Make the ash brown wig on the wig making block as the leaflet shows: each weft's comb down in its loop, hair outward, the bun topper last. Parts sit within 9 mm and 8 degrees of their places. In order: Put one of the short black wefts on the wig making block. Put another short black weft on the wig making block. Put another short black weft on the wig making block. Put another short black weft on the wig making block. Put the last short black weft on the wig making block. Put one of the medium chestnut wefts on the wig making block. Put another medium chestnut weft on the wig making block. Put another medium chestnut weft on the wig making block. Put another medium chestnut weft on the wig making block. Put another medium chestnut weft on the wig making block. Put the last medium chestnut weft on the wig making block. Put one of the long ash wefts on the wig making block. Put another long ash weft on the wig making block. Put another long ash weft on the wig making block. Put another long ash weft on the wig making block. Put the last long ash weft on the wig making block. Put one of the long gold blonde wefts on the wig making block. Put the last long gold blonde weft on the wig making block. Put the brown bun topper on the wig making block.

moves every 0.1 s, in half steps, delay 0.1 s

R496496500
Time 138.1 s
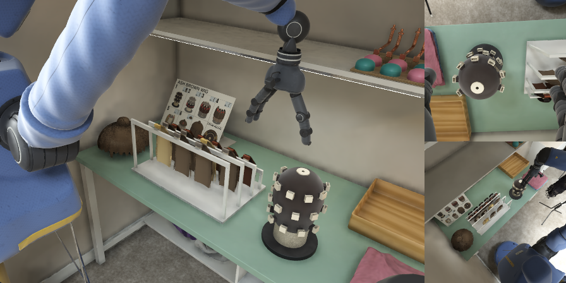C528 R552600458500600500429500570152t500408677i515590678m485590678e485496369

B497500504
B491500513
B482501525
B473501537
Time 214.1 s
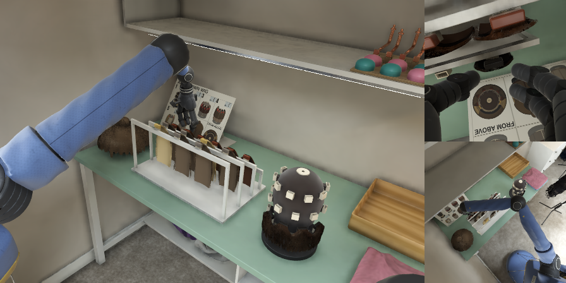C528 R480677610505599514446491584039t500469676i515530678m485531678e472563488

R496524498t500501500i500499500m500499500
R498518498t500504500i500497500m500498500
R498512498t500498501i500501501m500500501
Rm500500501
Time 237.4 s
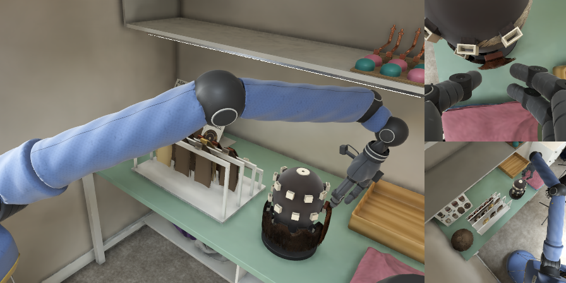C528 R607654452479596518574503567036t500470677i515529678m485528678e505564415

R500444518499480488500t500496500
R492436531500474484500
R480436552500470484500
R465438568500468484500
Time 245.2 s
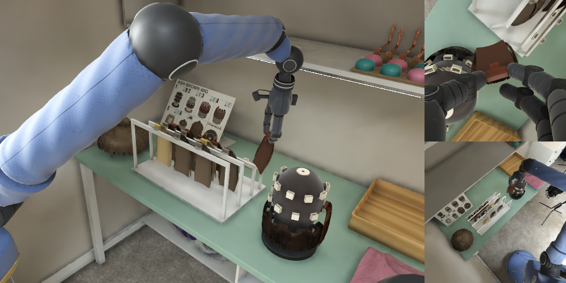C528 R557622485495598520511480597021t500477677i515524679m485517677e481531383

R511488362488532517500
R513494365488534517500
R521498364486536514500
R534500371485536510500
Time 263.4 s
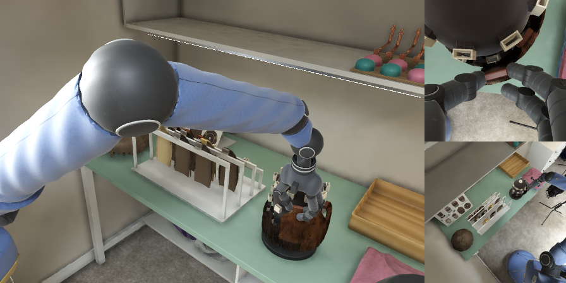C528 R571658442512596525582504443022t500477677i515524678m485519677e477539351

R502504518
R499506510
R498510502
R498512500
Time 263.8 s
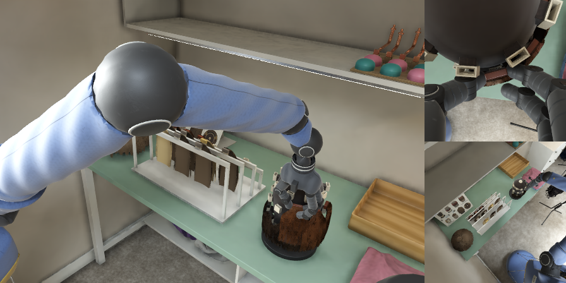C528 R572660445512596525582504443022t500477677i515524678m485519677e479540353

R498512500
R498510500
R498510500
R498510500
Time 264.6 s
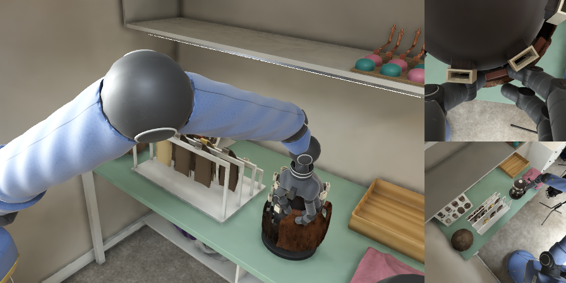C528 R572665445512596525582504443022t500477677i515524678m485519677e481542353

Rt500502499i500497499
Rt500499500i500499500
Rt500498500i500501500m500502500
Rt500497500i500503500m500503500
Rt500496500i500504500m500505500
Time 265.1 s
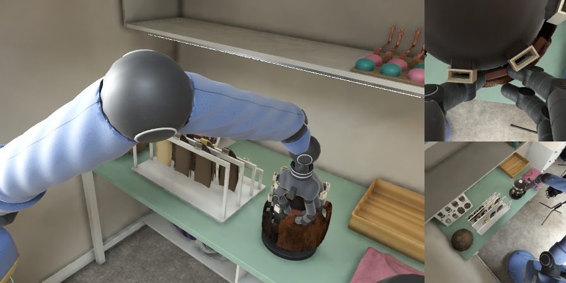C528 R572665445512596525582504443024t500476677i515525678m485520677e481542353

R498498498t500495500i500506500m500506500
Ri500502500m500506501
hold
hold
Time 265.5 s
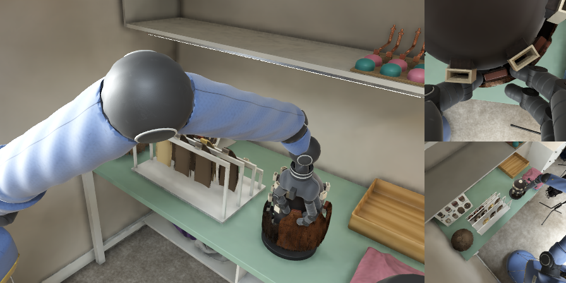C528 R572665445512596525582504443034t500471677i515529678m485526678e481542353

hold
R496492498m500501500
R495486495
R495480491
R493476489
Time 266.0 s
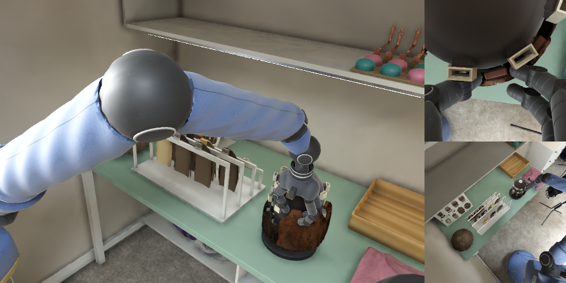C528 R572663445512596525582504443035t500470677i515529678m485528678e480541352

R492474485
R492472481
R492470481
R492472483
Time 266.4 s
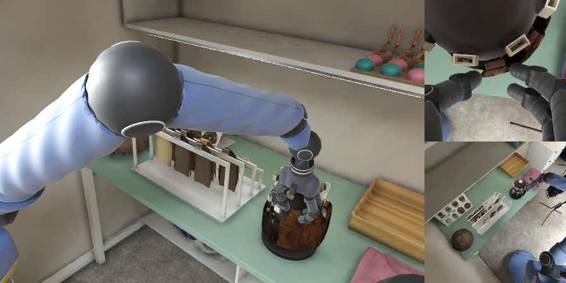C528 R571658441513596525582504443035t500470677i515528678m485528678e476538350

R494480487
Re508508497
hold
hold
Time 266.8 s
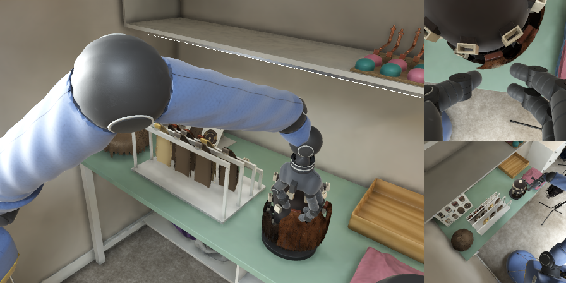C528 R570655439513596525582504443035t500470677i515528678m485528678e475538348

hold
R486494502500510504500t500496500i500504500m500505500
R473492505499518508500
R462490511501526510500t500496500m500504500
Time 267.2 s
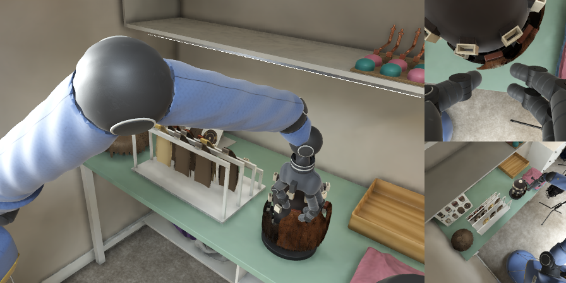C528 R568655440512596525579506439039t500469677i515530678m485530678e474537348

R455488519501532512500
R448486528498540514500
R445482538498546516500
R445478552498552516500
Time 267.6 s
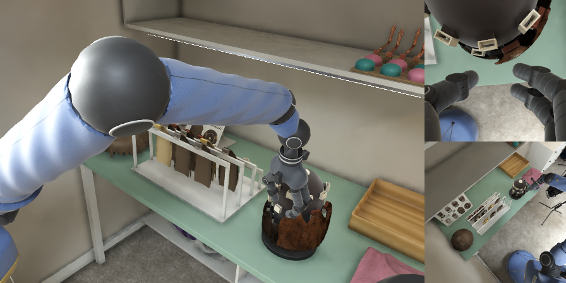C528 R558653444509597522559512421044t500466677i515532679m485532678e474537348

R450476562498554516500
R453478573498554516500
R463478574500552514500
R468476577501552510500
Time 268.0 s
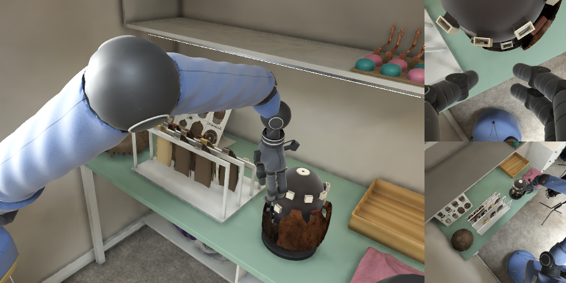C528 R548648458506598518521516404044t500466677i515532679m485533678e479539355

R470476579501550510500
R470476581501550510500
R472476583501552510500
R474478583501552508500
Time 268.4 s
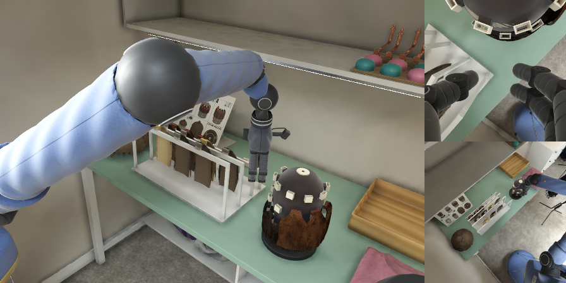C528 R542644476505599516482517403044t500466677i515532679m485533678e486541367

R472482581501552508500
R470484579503550508500
R470486579503550506500
R468492577503550506500
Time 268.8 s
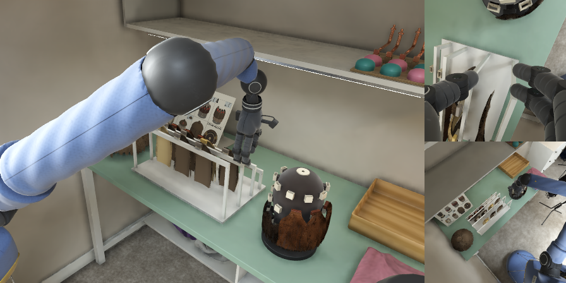C528 R537640494505599515445515418044t500466677i515532679m485533678e491543380

R466496578505552507500
R467498574505550507500
R467500572505548507500
R465502574505550507500
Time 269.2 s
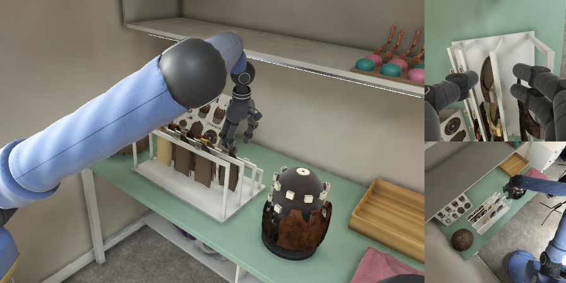C528 R530640511505599515418513445044t500466677i515532679m485533678e495545394

R465502572505550505500
R465502572507548505500
R465504570507548507500
R465506568507550507500
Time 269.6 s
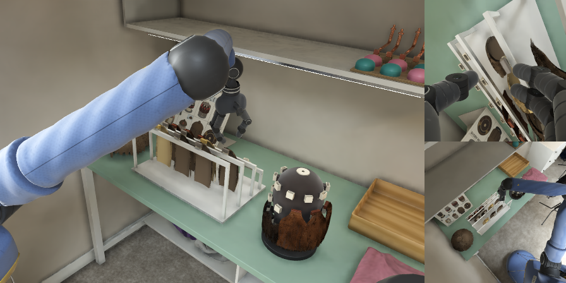C528 R523642528507598516403510479044t500466677i515532679m485533678e496547407

R465508570507550507500
R463510570507550507500
R461512568507548507500
R461512568509548507500
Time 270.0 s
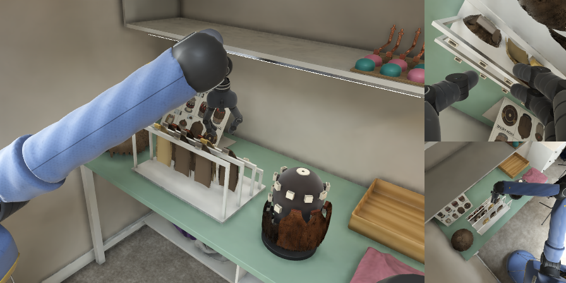C528 R516645543508598517402505518044t500466677i515532679m485533678e495548421

R461514568509550507500
R461518568509550507500
R459522568509550507500
R460522564511548507500
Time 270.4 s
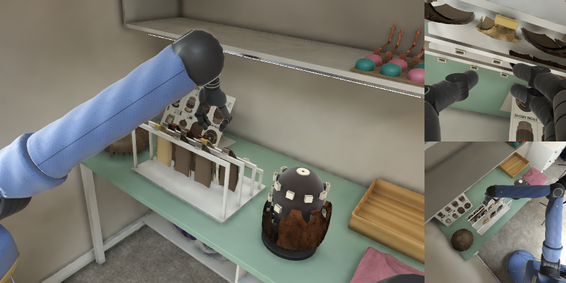C528 R508649559509598519415498553044t500466677i515532679m485533678e493549435

R463522558511544507500
R466520548509538505500
R471518541507532505500
R478514530505522505500
